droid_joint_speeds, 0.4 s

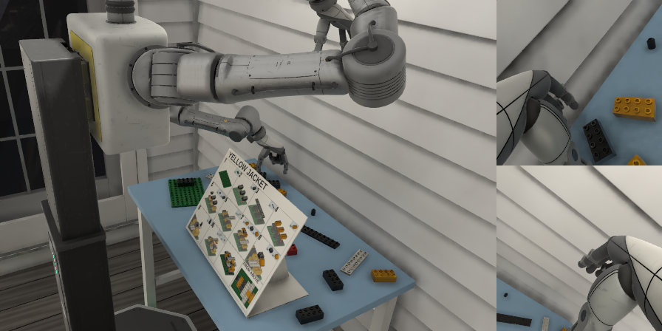R joints 79 72 -34 117 -99 101 -122, 517 -222 1327, 0 0 -100, 100 0 0, 104, tips 9 -10 133, 25 112 135, 7 113 135, -11 113 131. L joints 28 33 -52 98 22 -57 36, 628 129 813, -1 0 -100, -91 42 1, 58, tips 10 0 134, 17 -102 135, 7 -47 80, -11 -44 71. Torso joints 822. Base. Camera -239 -1029 1572, 49 74 -46, 85 -52 6

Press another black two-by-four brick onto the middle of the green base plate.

[0.00, 0.00, 0.00, 0.00, 0.00, 0.00, 0.00, 0.00, 0.000, 0.000, 0.000, 0.000, 0.000, 0.000, 0.000, 0.000, 0.000, 0.000, 0.000, 0.000, 0.00, -0.02, -0.01, -0.03, -0.02, 0.03, -0.01, 0.44, 0.000, 0.000, 0.000, 0.000, 0.000, 0.000, 0.000, 0.000, 0.000, 0.000, 0.000, 0.000, 0.000, 0.000, 0.000, 0.000]
